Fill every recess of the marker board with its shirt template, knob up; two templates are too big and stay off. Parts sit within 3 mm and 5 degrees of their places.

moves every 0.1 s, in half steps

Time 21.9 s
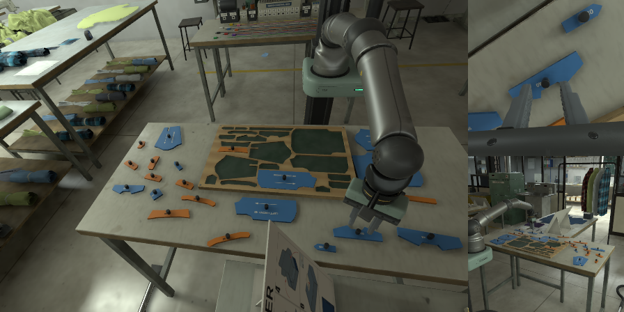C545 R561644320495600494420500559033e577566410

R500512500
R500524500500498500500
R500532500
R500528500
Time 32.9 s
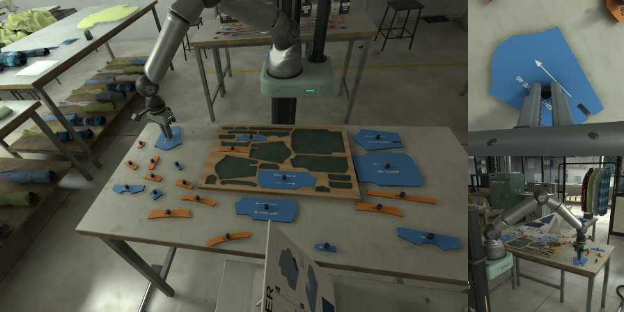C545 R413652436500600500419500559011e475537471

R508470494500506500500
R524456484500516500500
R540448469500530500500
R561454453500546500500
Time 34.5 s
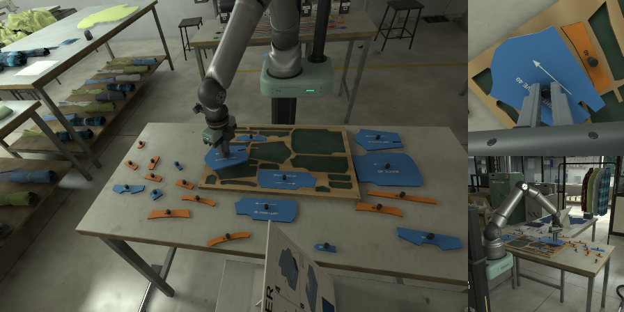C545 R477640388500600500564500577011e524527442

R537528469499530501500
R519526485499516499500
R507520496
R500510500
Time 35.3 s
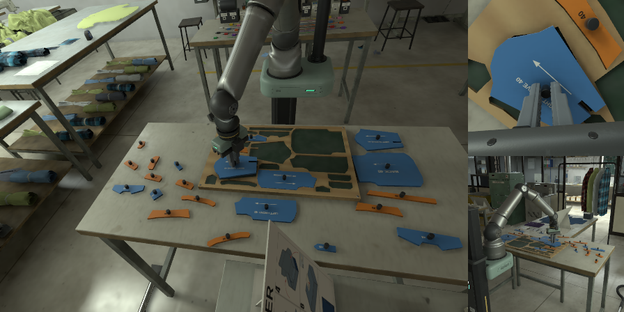C545 R482646384500600500574500567011e527530438

R501502499500514500500
R501504499500510500500
R500504500
R500506500
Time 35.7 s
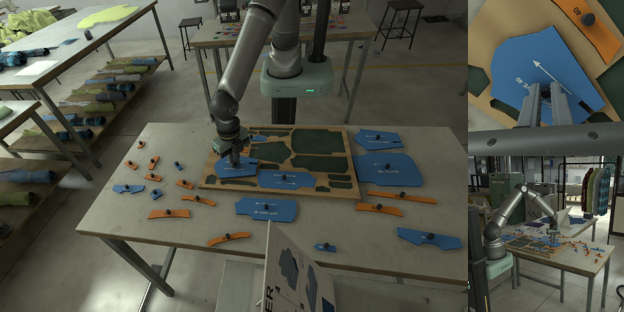C545 R483647384500600499579500562011e528531438

R500508500
R500508500
hold
R500502500
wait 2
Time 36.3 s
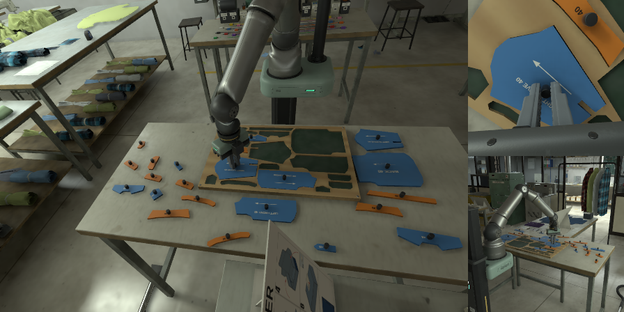C545 R483648384500600500579500562011e528532437

R500502500500500500522
hold
hold
hold
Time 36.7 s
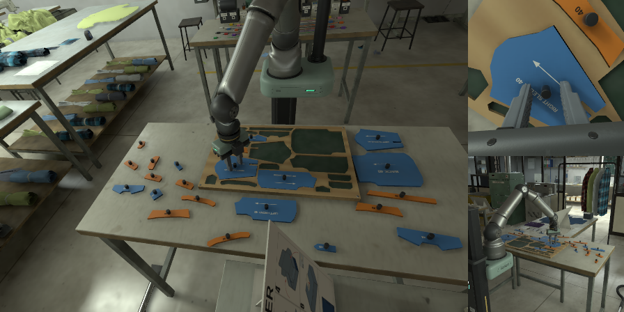C545 R483649384500600500579500562033e527532437

R501494501
R500484500
R493474499
R484468496
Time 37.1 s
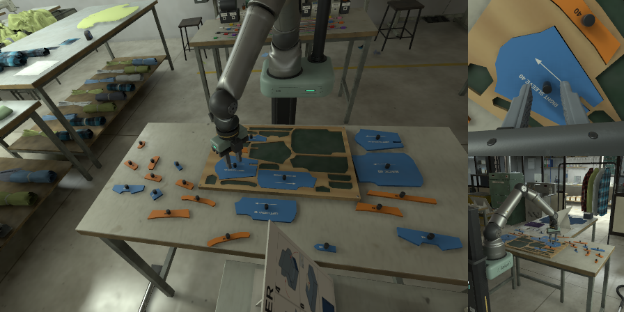C545 R482645384500600500578500562033e528530438

R464468491
R440476484
R417488479
R403496474
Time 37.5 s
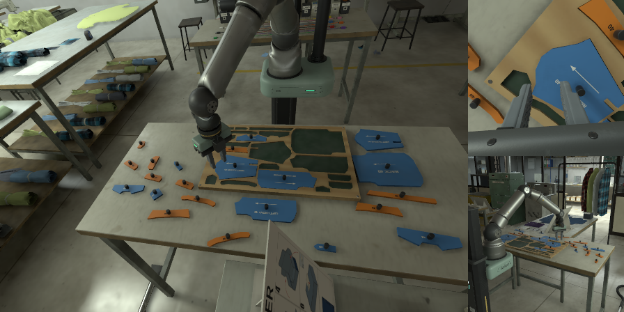C545 R467640380500600500579500562033e522533437

R395502471
R393506473
R405510475
R422516478
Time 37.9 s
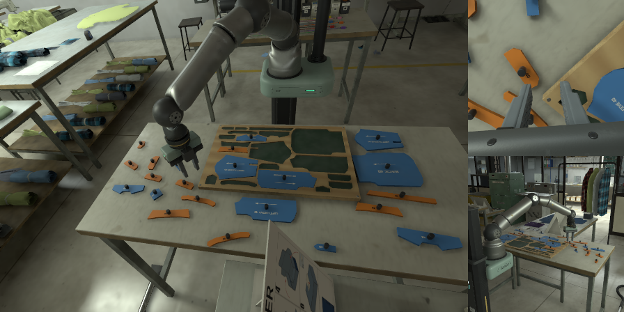C545 R448641375501600500579500562033e507548434

R443518484
R467514491
R487508496
R496504499
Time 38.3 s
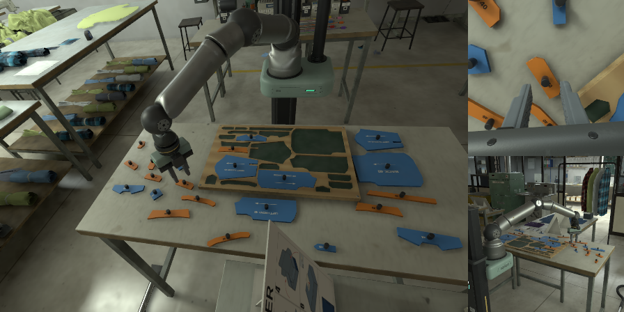C545 R439644372500600500578500562033e500556433

hold
hold
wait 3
R501498499
hold
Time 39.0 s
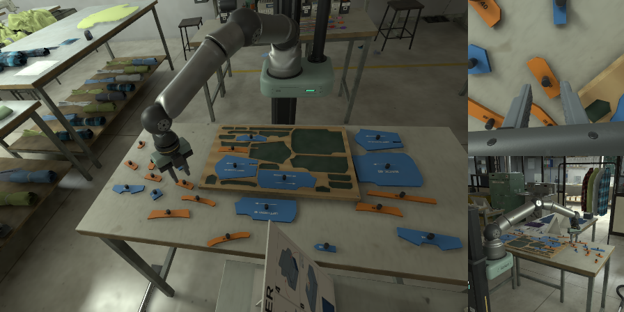C545 R439644372500600500579500562033e500556433

hold
hold
R500512500
R500526500
R500532500
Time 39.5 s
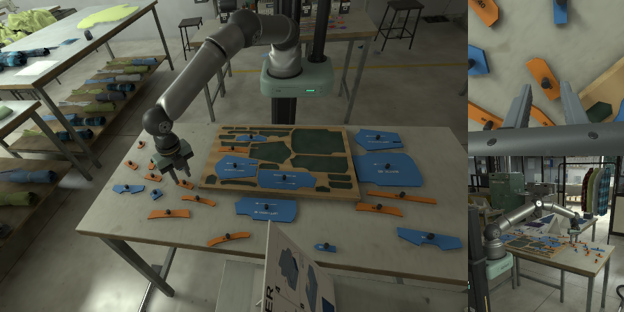C545 R439646372500600500578500562033e500557432

R500528500
R500520500
R499512499
R500506500
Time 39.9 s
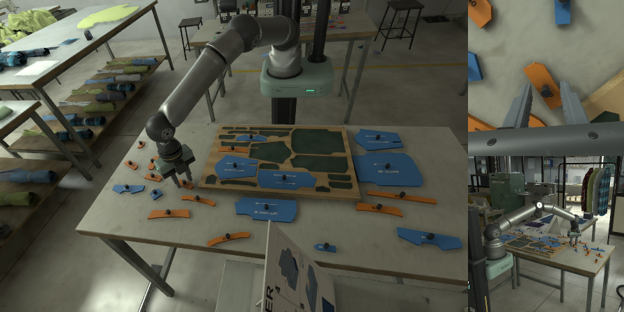C545 R439651372500600500579500562033e499560431

hold
hold
R500500500501500501467
hold
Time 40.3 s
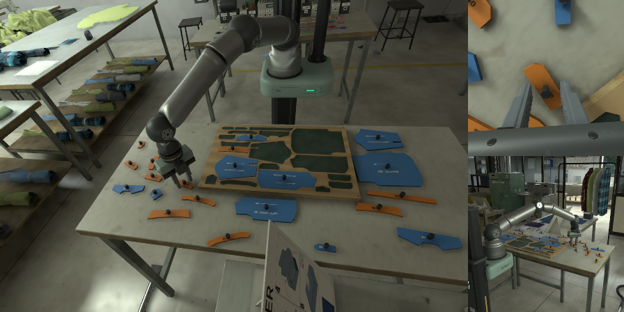C545 R439652372500600500579500562024e499560431

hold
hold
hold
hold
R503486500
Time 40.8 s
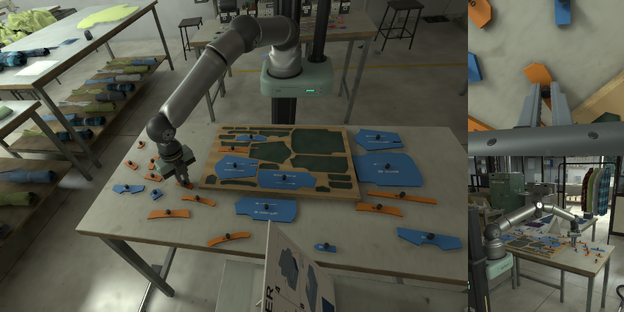C545 R439652372500600500579500562011e500560431

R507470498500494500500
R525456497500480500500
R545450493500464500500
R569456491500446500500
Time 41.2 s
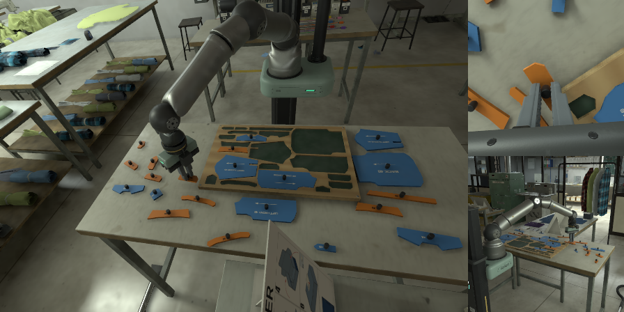C545 R447642371499600500564501577011e504552433

R589470488501430499500
R600484488501422499500
R603494488500418500500
R603500488500416500500
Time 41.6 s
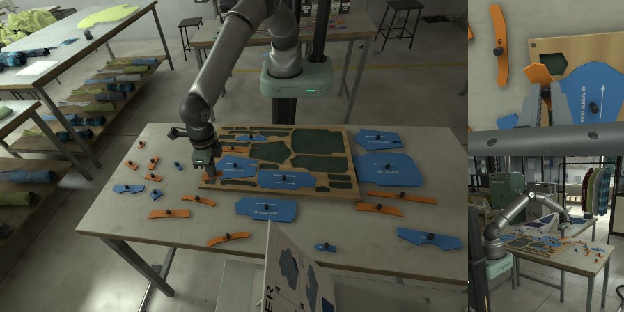C545 R469639368499600499509501600011e514540435

R604500486501416499500
R604500486501416499500
R604500486500416500500
R604500486500416500500
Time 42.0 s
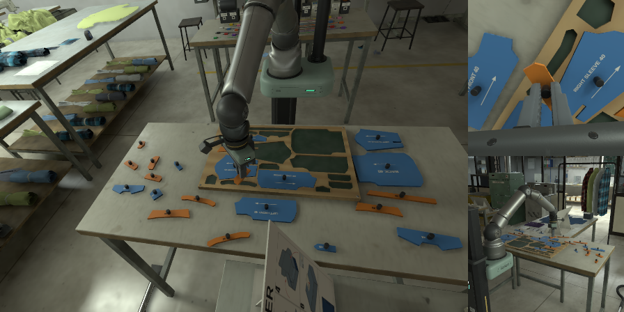C545 R492639366500600500447500585011e521534437

R604498486500418500500
R604500486500418500500
R604500486501416499500
R604500486501416499500
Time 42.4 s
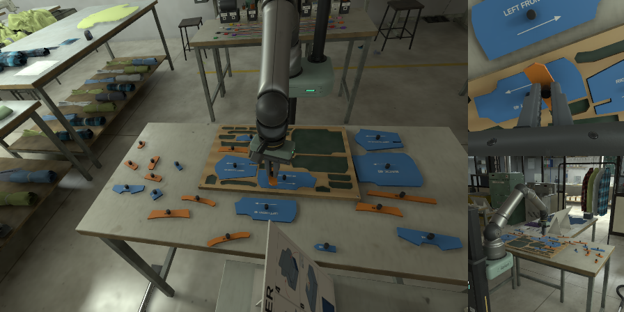C545 R515639363500600500407500536011e527531438

R603500488500418500500
R606500488500418500500
R604500486500416500500
R604500486499416499500
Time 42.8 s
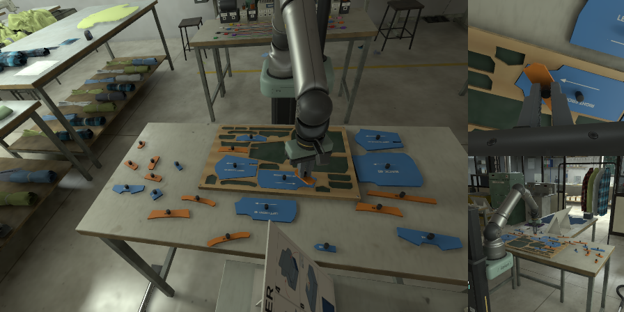C545 R535639360500600500402500481011e533531436

R603502488499418499500
R596506489500424500500
R586510488500432500500
R565520490500448500500
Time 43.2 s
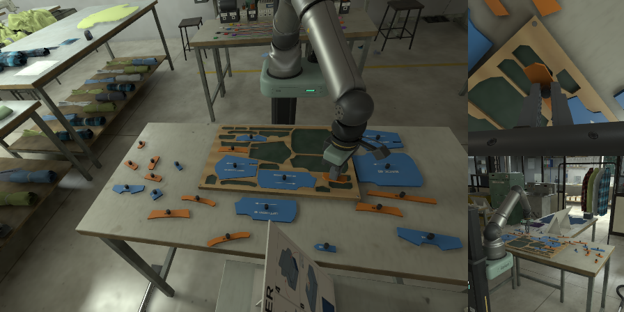C545 R558641357500600500432500427011e538535433

R544528495500464500500
R523526497500480500500
R507520498
R500512500
